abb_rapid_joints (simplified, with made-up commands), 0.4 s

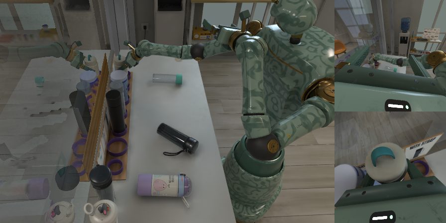R joints 50 36 -4 50 40 -54 19, 677 -590 174, 70 -29 -65, -39 -92 -1, 75. L joints 88 19 -43 121 -111 56 -14, 350 -92 632, 3 -100 -7, -96 -1 -28, 110. Torso joints 319. Base. Camera 803 706 1074, -22 -68 -70, -96 29 2
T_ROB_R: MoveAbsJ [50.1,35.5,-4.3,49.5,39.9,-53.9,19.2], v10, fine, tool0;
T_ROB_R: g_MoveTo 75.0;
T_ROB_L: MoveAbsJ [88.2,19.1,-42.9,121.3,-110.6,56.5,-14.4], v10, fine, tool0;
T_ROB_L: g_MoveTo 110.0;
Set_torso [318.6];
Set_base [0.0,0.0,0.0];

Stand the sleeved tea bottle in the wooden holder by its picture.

T_ROB_R: MoveAbsJ [50.3,34.5,-5.2,44.8,39.0,-48.3,16.4], v80, fine, tool0;
T_ROB_R: g_MoveTo 64.9;
